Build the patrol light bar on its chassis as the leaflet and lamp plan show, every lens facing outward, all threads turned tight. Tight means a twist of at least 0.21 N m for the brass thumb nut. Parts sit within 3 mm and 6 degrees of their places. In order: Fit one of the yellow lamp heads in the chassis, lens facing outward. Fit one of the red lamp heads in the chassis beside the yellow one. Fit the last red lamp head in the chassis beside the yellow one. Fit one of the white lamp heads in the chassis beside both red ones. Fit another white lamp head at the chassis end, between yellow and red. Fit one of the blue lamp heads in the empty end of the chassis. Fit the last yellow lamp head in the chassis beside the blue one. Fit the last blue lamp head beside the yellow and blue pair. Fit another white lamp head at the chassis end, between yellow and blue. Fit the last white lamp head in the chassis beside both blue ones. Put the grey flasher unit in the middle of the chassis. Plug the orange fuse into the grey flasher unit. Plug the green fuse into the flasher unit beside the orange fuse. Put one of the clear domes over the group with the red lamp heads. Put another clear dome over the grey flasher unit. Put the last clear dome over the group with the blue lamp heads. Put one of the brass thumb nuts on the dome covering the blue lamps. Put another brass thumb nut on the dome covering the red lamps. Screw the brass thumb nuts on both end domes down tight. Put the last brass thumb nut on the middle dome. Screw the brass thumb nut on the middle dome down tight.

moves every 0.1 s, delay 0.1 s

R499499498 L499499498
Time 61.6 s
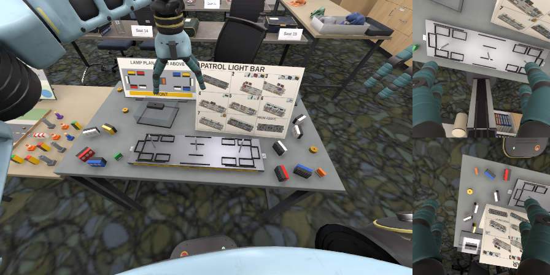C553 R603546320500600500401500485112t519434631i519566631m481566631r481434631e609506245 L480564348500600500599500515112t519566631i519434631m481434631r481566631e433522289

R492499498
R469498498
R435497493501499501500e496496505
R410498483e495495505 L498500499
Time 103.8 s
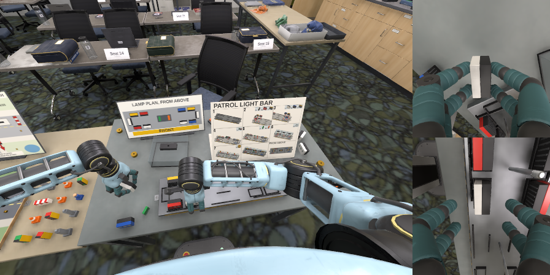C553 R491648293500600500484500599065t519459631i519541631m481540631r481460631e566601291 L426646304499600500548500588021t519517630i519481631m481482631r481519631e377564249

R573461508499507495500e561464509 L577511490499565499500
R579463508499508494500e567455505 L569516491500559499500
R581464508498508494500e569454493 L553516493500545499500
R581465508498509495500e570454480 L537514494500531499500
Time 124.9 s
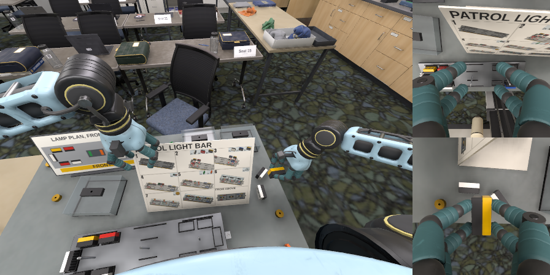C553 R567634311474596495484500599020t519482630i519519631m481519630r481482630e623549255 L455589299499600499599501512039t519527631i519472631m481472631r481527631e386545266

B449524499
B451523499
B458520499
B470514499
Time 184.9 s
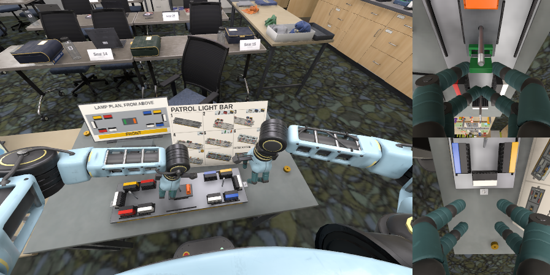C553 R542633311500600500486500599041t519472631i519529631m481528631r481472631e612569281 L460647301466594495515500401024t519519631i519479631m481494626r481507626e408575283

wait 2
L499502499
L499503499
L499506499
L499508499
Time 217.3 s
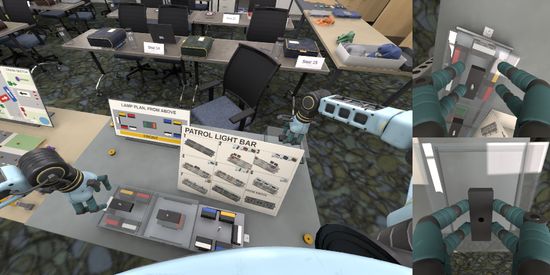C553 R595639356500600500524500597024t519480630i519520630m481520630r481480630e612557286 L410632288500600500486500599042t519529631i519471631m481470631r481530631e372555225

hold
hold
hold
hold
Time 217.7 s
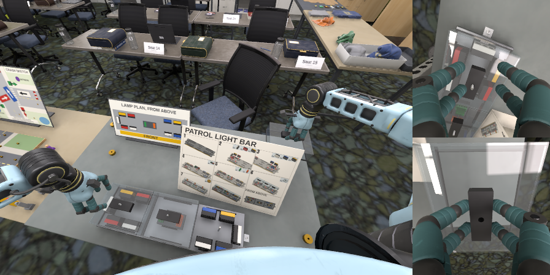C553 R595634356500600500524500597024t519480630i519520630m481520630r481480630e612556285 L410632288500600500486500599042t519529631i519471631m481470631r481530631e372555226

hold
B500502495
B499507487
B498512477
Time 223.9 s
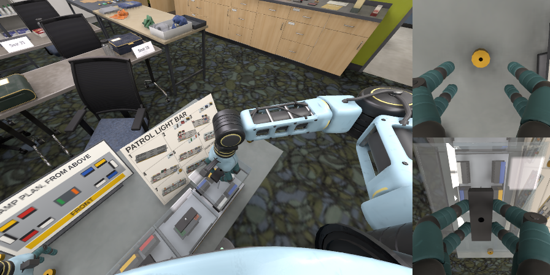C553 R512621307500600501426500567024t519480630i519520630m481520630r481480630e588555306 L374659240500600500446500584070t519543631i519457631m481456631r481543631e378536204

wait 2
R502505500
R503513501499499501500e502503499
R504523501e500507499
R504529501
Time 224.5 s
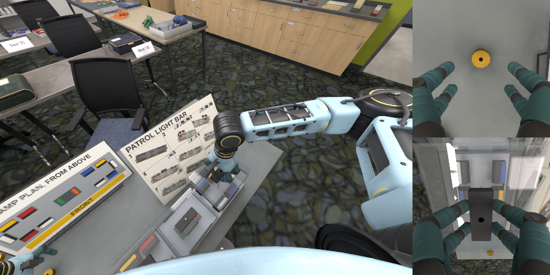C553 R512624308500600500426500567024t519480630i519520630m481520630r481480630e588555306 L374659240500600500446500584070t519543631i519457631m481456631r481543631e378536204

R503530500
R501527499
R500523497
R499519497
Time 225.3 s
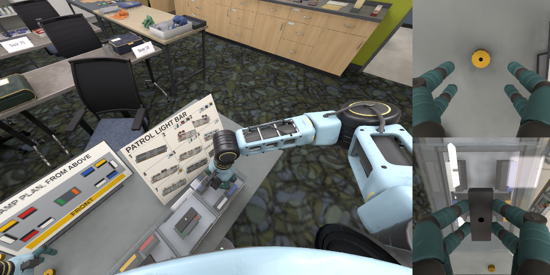C553 R512640307500600499425500567024t519480630i519520630m481520630r481480630e586563306 L374659240500600500446500584070t519543631i519457631m481456631r481543631e378536204

R501516499t500513496i500478491r500522491
R501512499
R501507499
hold
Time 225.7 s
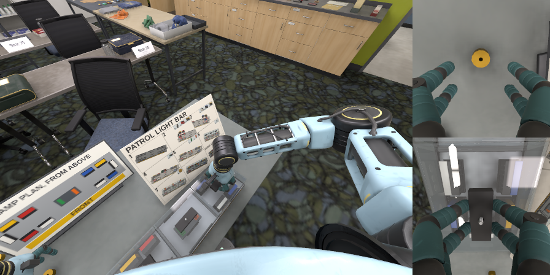C553 R512646307500600500425500567024t519480630i519520630m481520630r481480630e585566306 L374659240500600500446500584070t519543631i519457631m481456631r481543631e378536204

hold
hold
L501503499t500489500i500512500m500512500r500489500
L501507499
L501514498t500489499i500512500m500512500r500489499
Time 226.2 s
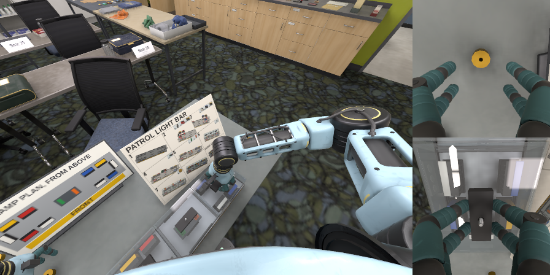C553 R512646308500600500425500567024t519479630i519520630m481520630r481480630e585566306 L374659240500600500446500584060t519538632i519461631m481461631r481539632e378536204

L501518498t500488500i500512500m500512500r500488500
L501518499t500488500i500512500m500512500r500488500
L501514499t500488500i500512500m500512500r500488500
Lt500494500i500511500m500512500r500488500
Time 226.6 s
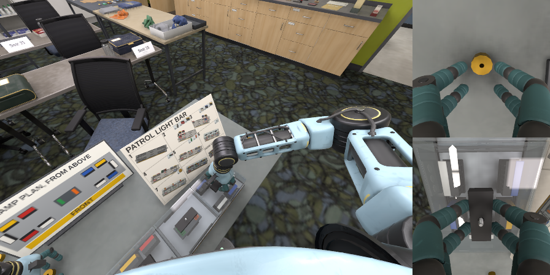C553 R513646308500600500425500567024t519479630i519520630m481520630r481480630e585566306 L374665239500600500446500584031t519523631i519475631m481475631r481525631e376540207

L501503499t500500499i500505500m500505500r500495500
Lt500501500i500499500m500505500r500495500
Lt500493498i500509497m500506498r500493498
Lt500486496i500517494m500514494r500485494
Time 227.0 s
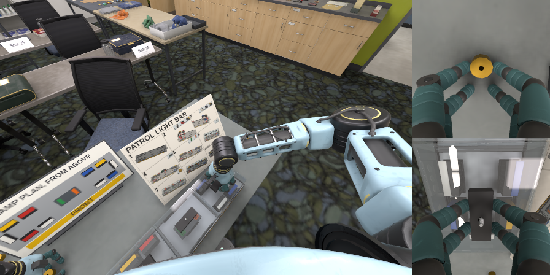C553 R512646308500600500425500567024t519480630i519520630m481520630r481480630e585566306 L374666239500600500445500584027t519522631i519478632m481483631r481517631e375542208

Lt500482493i500525489m500520490r500480490
L501500499t500484494i500524490m500516492r500485492
Lt500484494i500525489m500510495r500490495
hold
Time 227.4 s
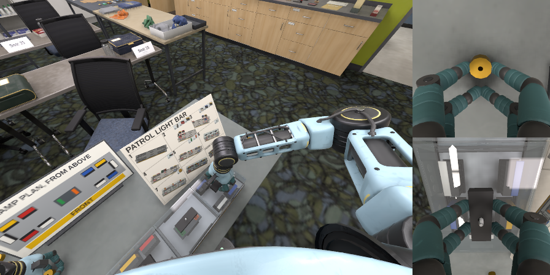C553 R512646308500600500425500567024t519479630i519520630m481520630r481480630e585566306 L374667239500600500446500584023t519518630i519480631m481494626r481506626e375542208

hold
Rt500507498i500489496m500489497r500512496 L506495503500499500500
Rt500501500i500501500m500501500r500501500 L514489509500497500500
Rt500498500i500502500m500502500r500498500 L528480518500494500500
Rt500496500i500504500m500504500r500496500 L542473527500492500500
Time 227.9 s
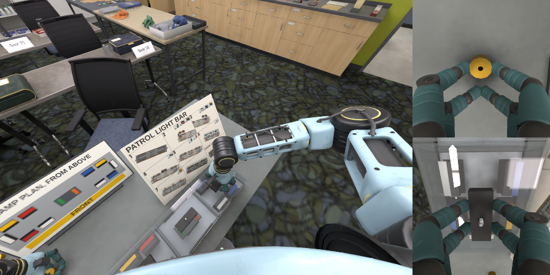C553 R513646308500600500425500567027t519479631i519522631m481521631r481479631e585566306 L377665241500600500444500583022t519518630i519480631m481494626r481506627e376541207

R502494500t500493500i500507500m500507500r500493500 L555470535500490500500
R503486500t500493500i500507500m500508500r500492500 L564470540500488500500
R509473500r500495500e511485498 L570471542500487500500
R518464500m500503500e520478494 L572472543500486500500
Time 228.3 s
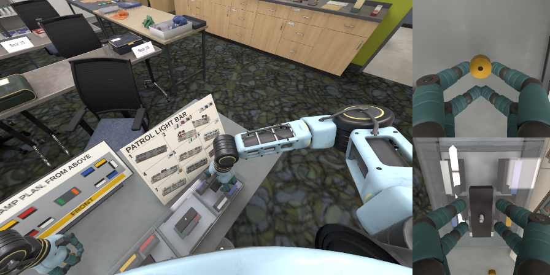C553 R513644308500600500425500567040t519471631i519528631m481528631r481472631e585565306 L394655253500600500435500576022t519518630i519480631m481494626r481506627e376541207

R535460502 L573473543500487500500
R552462504t500500501 L574474543501487500500
R566469505 L576477541501487499500
R575478506 L578480540501487499500
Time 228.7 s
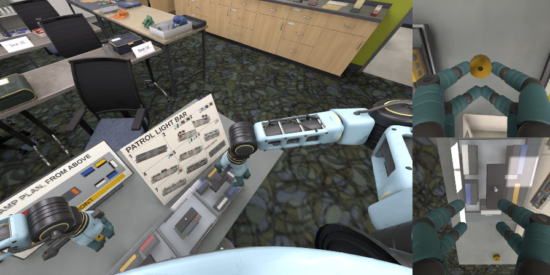C553 R525631309499600500425499567043t519470631i519529631m481530631r481471631e596558301 L418647267500600500424500565022t519518630i519480631m481494626r481506627e373552217

R580489505 L579484538500488499500e515552581
R581499505 L580487537500488500500e528551587
R577507505 L580489537500488500500e540545587
R569513504 L581489536501488500500
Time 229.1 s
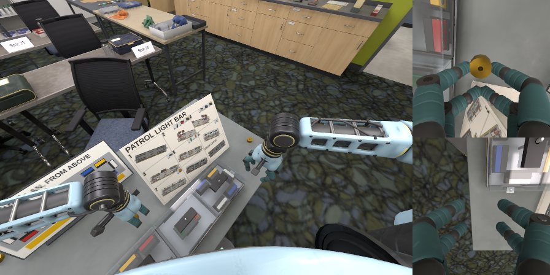C553 R550627311499600500425499566043t519470631i519530631m481530631r481471631e615554281 L444642280500600499415500553022t519518630i519480631m481494626r481506627e376569242

R553514503 L581489536501489500500
R537513501 L581489535501489499500
R521508500 L581489535501489499500
L580489535501488499500
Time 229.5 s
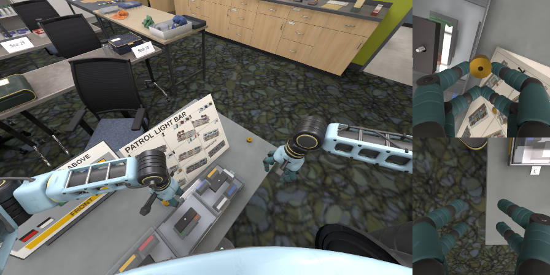C553 R566632312499600499425500566043t519470631i519530631m481530631r481471631e622554265 L470638293499600499409499541022t519518630i519480631m481494626r481506627e394581268

L580489535501488499500
L579490534501489499500
L574494532501490499500
L565498528501491499500
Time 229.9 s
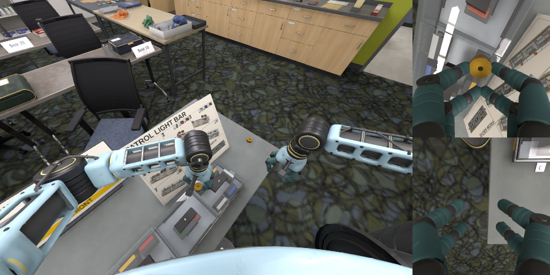C553 R568633312500600499425500567043t519470631i519530631m481530631r481471631e623554264 L496635305499600499404499528022t519518630i519480631m481494626r481506627e420585283

L548502521502493498500
L531505513502495498500
L515504507
L505503503
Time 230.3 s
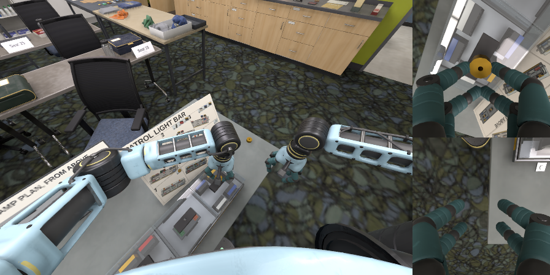C553 R568633312500600499425500567043t519470631i519530631m481530631r481471631e622554264 L512636312499600499402499521022t519518630i519480631m481494626r481506627e439584287

hold
hold
hold
hold
Lt500485495i500525489
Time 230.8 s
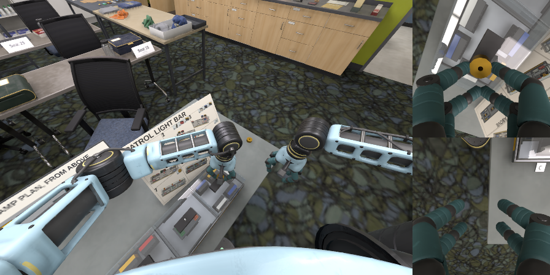C553 R568633312500600500425500567043t519470631i519530631m481530631r481471631e622554264 L513637312500600500402500520022t519518630i519480631m481494626r481506627e441584287

hold
R497499499 L497499498
hold
hold
hold
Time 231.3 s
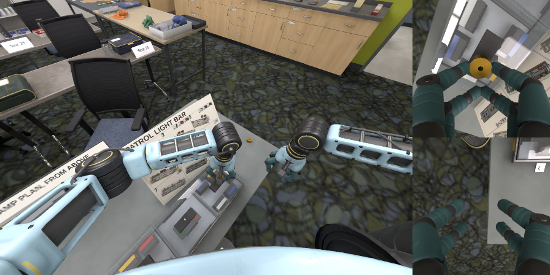C553 R567633312500600500425500567043t519470631i519530631m481530631r481471631e622554264 L513636312500600500402500520022t518518631i519480631m481494626r481506627e440584287

hold
L499501499
L498502498
L498504498
L497505497
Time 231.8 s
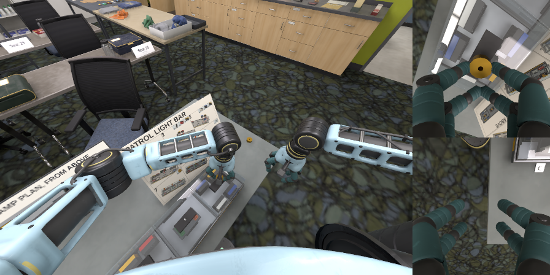C553 R567633312500600500425500567043t519470631i519530631m481530631r481471631e622554264 L512637312500600500402500520022t518518631i519480631m481494626r481506627e440584287

L498506498
L498506498
L499506499
L499506499
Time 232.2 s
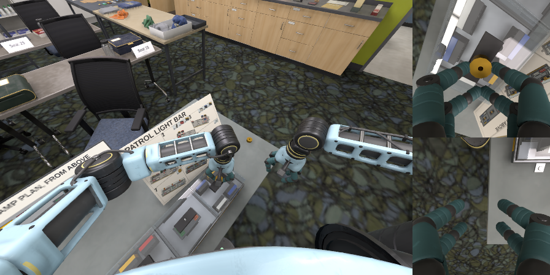C553 R567633312500600500425500567043t519470631i519530631m481530631r481471631e622554264 L512639312500600500402500520022t518518631i519480631m481494626r481506627e439585286

L499505499
L499504499
hold
hold
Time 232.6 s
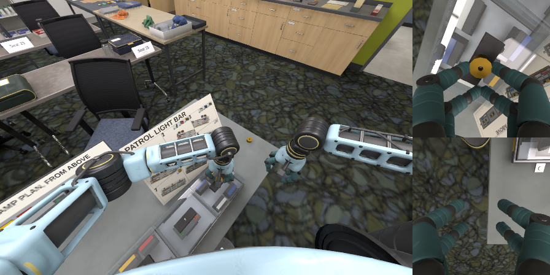C553 R567632312500600500425500567043t519470631i519530631m481530631r481471631e622554265 L512641312500600500402500520022t519518631i519480631m481494626r481506627e440586286

Lt500489497i500520493m500507497r500493497
Lt500496499i500507498m500502499r500498499
Lt500501500i500499500m500499500r500501500
Lt500503500i500497500m500497500r500503500
L499501499500500500500t500505500i500495500m500495500r500505500
L499499499t500508500i500492500m500486503r500514503
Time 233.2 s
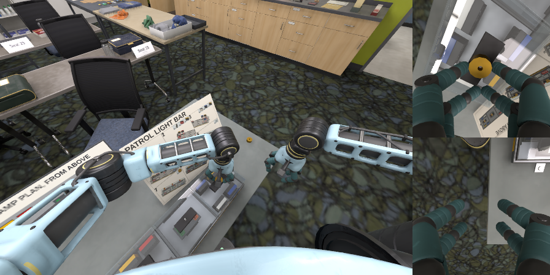C553 R567633312500600500425500567043t519470631i519530631m481530631r481471631e622554265 L512641312500600500402500520028t519521631i519477631m481492627r481508627e440586286

L497492497t500505500i500495500m500485503r500515503
R499499498 L493483496500501500500i500499500m500487503r500513503
L482471493500502500500m500492502r500508502
L469461490501503500500m500495501r500505501
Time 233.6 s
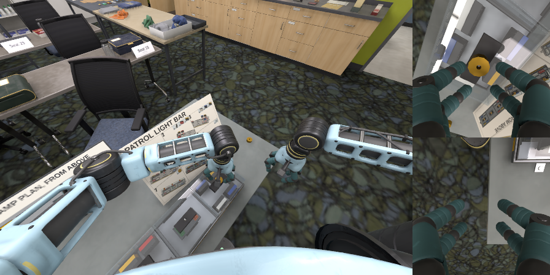C553 R567633312500600500425500567043t519470631i519530631m481530631r481471631e622554264 L511638311500600500402500521039t519527631i519472631m481477630r481522630e439585286

L454455484501504499500
L441453480501504499500
L433454477501505499500
L428455476501505500500r500501500e431475484
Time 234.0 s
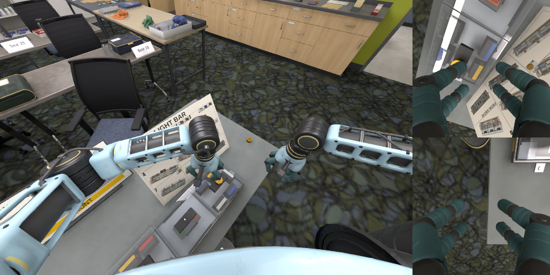C553 R567633312499600500425500567043t519470631i519530631m481530631r481471631e622554264 L496624306502600502403502525038t519527631i519473631m481474631r481526631e425582286

L427456475501506500500e430466479
L427456475501506500500e431462471
L427456475500506500500e432458461
L427456475500506500500e436460450
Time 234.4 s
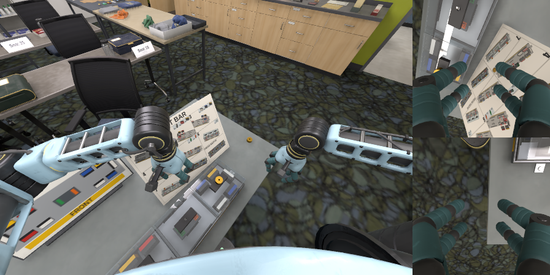C553 R567632312499600500425500567043t519470631i519530631m481530631r481471631e623554264 L473609299504600505405502531038t519527631i519473631m481474631r481526631e401573279

L427456474500506500500e442463440
L427456474500506500500e449466430
L427456474501506500500
L427457475501506500500
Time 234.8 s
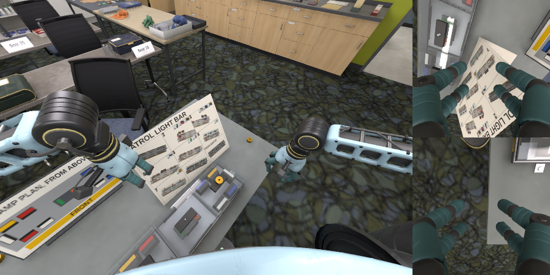C553 R568633312500600500425500567043t519470631i519530631m481530631r481471631e623554264 L449594292506600506407503537038t519527631i519473631m481474631r481526631e381561260

L427458475501506500500
L427462474501506500500
L426472474501506500500
L424484473501506500500
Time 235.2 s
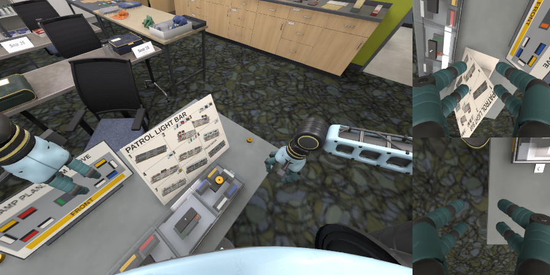C553 R568633312500600500425500567043t519470631i519530631m481530631r481471631e623554265 L425581284507599508410503544038t519527631i519473631m481474631r481526631e372550230

L422500473501506500500e523481414
L421512473502506500500
L420520473502506500500
L419524472503506500500
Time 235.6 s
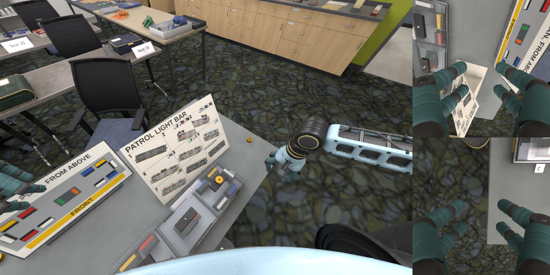C553 R568632312500600500425500567043t519470631i519530631m481530631r481471631e623554265 L400581276509599509414504550038t519527631i519473631m481474631r481526631e378542201

L419525471503506500500e521497468
L419526471503506501500e514501480
L419526471502506501500e507504489
L419527471502505501500
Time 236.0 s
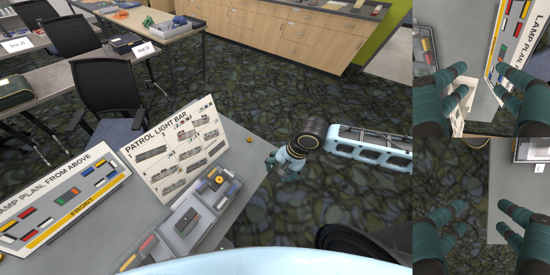C553 R568632313500600500425500567043t519470631i519530631m481530631r481471631e623554265 L373590268512599512418503557038t519527631i519473631m481474631r481526631e385541188

L419527472502505501500
L420527472502506501500
L421528472502506501500
L423529473502506502500e484510524
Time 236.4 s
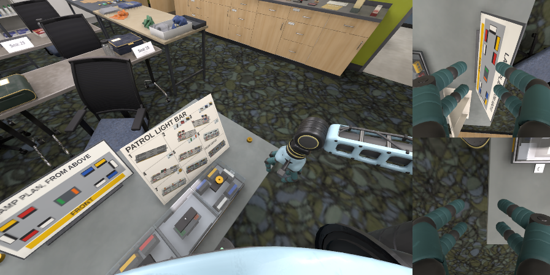C553 R568632313500600500425500567043t519470631i519530631m481530631r481471631e623554265 L347598259514598513422503562038t519527631i519473631m481474631r481526631e384542189

L433537476502505502500e484513526
L446546480502504502500e484516527
L464560486
L479571491
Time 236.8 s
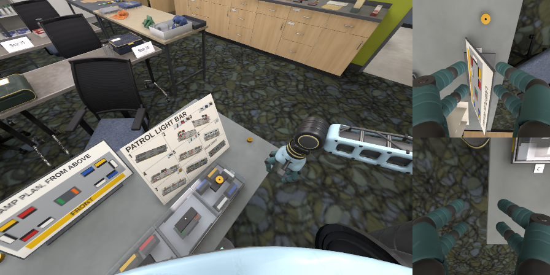C553 R568632313500600500425500567043t519470631i519530631m481530631r481471631e623554265 L326611252516598515425502567038t519527631i519473631m481474631r481526631e379546197

L490580495
L497583497
L499580497
L499573497
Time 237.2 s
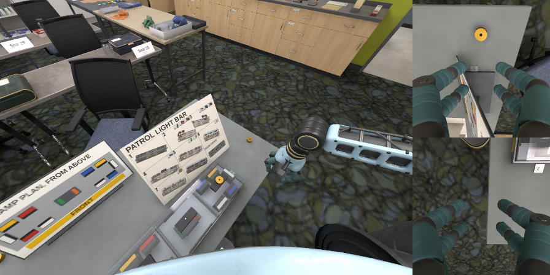C553 R568633312500600500425500567043t519470631i519530631m481530631r481471631e623554265 L323638251516597516426501567038t519527631i519473631m481474631r481527631e375551207

L498556496
L497540497
L498522497
hold
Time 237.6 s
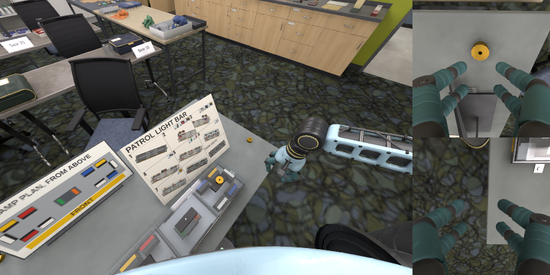C553 R568633312500600500425500567043t519470631i519530631m481530631r481471631e623554265 L322656251515598515426501567038t519527631i519473631m481474631r481527631e373557220

hold
hold
hold
hold
hold
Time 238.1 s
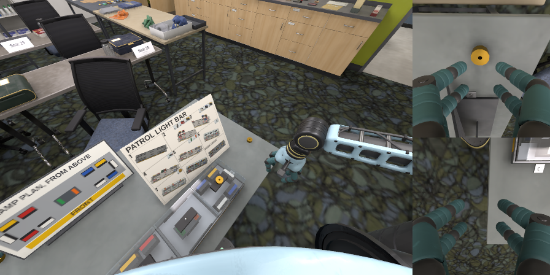C553 R568633312500600500425500567043t519470631i519530631m481530631r481471631e623554265 L322658250514598515426500567038t519527631i519473631m481474631r481527631e372558223

hold
L503499500
hold
hold
hold
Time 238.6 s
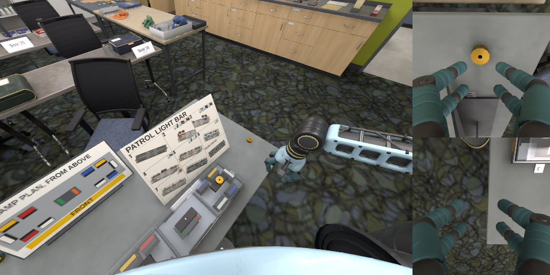C553 R568633312500600500425500567043t519470631i519530631m481530631r481471631e623554265 L322658251514598515426500567038t519527631i519473631m481474631r481527631e372558222

hold
L501503499t500503500i500497499m500497500r500503500
L502507498i500497499
L502514498i500498500
L501518498e502515513
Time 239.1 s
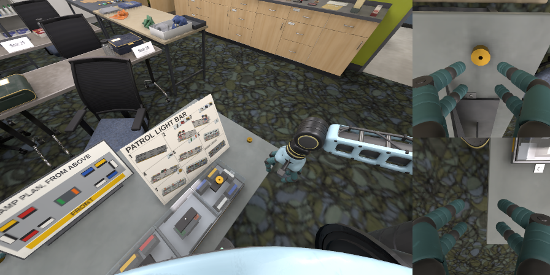C553 R568633312500600500425500567043t519470631i519530631m481530631r481471631e623554265 L323659251514598515426500567042t519529631i519471631m481472631r481529631e372558223

L501518498
L501515498
hold
L501504499
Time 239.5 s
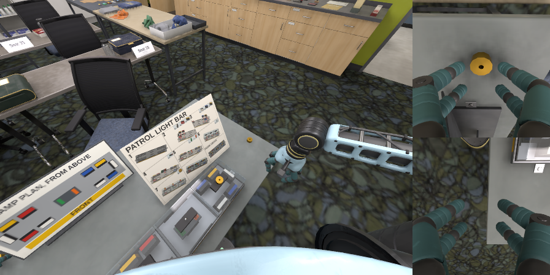C553 R568632312500600500425500567043t519470631i519530631m481530631r481471631e623554265 L323665250514598515426500567043t519530631i519471631m481471631r481529631e373563227

hold
hold
hold
Lt500494500i500506500m500505500r500495500
Lt500488500i500512500m500511500r500489500
